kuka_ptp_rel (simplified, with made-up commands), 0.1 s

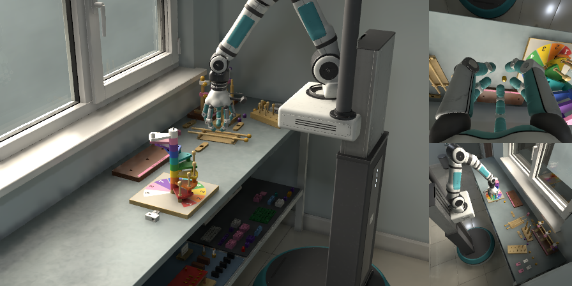R joints -21 18 130 2 31 -23, 430 151 941, 1 2 -100, 73 68 2, 39, tips 0 -28 146, 26 -9 147, 16 22 146, -16 22 146, -26 -9 147. Torso joints 725. Base. Camera -553 2126 1865, 41 -81 -41, -89 -45 0

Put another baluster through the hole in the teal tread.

PTP_REL {A1 3.41, A2 -0.48, A3 1.28, A4 -0.03, A5 -0.85, A6 -2.70}
